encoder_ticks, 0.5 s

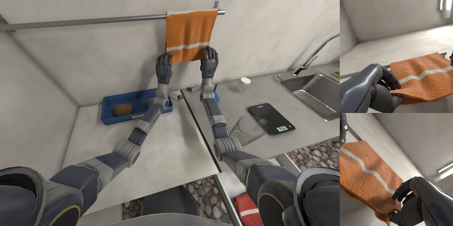R joints 6 45 -14 43 9 56 1, 744 -182 596, 95 8 29, -29 -2 96, 27, tips 15 28 124, 21 68 125, 4 71 125, -13 68 121, -27 70 109. L joints -12 42 -17 48 20 56 -14, 697 -4 591, 93 -21 28, 28 -6 -96, 8, tips 17 -39 120, 21 -60 123, 4 -64 124, -12 -64 122, -27 -66 109. Torso joints 651. Base. Head 0 52. Camera 110 -1 883, 61 0 -79, 0 -100 0
2112,2561,1892,2541,2146,2688,2065,27,15,28,124,21,68,125,4,71,125,-13,68,121,-27,70,109,1910,2527,1855,2591,2271,2685,1888,8,17,-39,120,21,-60,123,4,-64,124,-12,-64,122,-27,-66,109,651,0,0,2048,2048,2639

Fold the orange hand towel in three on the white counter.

2118,2538,1891,2584,2145,2650,2065,14,15,35,123,21,62,125,4,67,124,-13,62,121,-28,64,109,1909,2506,1859,2628,2275,2651,1874,14,15,-32,123,21,-61,124,4,-63,125,-12,-59,122,-28,-60,109,651,0,0,2048,2049,2638
